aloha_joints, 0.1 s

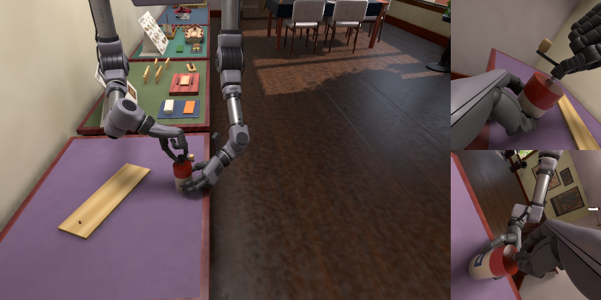R joints -8 0 84 -124 70 56, 376 -40 142, 40 25 -88, -18 97 19, 6, tips 15 32 124, 22 61 125, 5 45 63, -12 43 56, -28 40 51. L joints 8 -5 44 89 -54 -48, 374 -33 41, -18 -91 -38, -98 19 0, 54, tips 15 -14 124, 24 -83 125, 5 -83 126, -12 -43 56, -28 -40 51. Torso joints 674. Base. Camera 1152 -79 706, -79 20 -58, 24 97 -1
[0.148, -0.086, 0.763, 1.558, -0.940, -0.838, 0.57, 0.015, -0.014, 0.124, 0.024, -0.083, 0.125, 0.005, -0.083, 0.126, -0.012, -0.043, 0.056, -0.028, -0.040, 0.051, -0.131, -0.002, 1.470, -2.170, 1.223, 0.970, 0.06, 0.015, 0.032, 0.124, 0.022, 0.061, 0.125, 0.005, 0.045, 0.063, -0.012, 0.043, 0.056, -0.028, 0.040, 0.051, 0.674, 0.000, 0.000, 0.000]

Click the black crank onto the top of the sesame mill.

[0.148, -0.086, 0.763, 1.559, -0.941, -0.837, 0.41, 0.020, -0.059, 0.108, 0.023, -0.059, 0.121, 0.004, -0.059, 0.119, -0.012, -0.043, 0.056, -0.027, -0.039, 0.051, -0.129, -0.002, 1.450, -2.165, 1.214, 0.955, 0.00, 0.018, 0.043, 0.121, 0.021, 0.049, 0.121, 0.005, 0.045, 0.063, -0.012, 0.043, 0.056, -0.028, 0.040, 0.051, 0.674, 0.000, 0.000, 0.000]
